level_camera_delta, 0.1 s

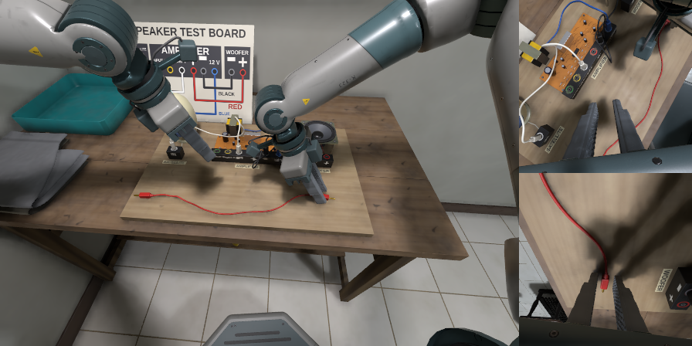R 153 454 317, 49 86 -11, 23 -1 97, 25. L -121 342 355, 29 94 20, 57 0 -82, 25. Camera 1289, 0 76 65, 100 0 0

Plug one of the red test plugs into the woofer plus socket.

R500501500500500500475 L500500500
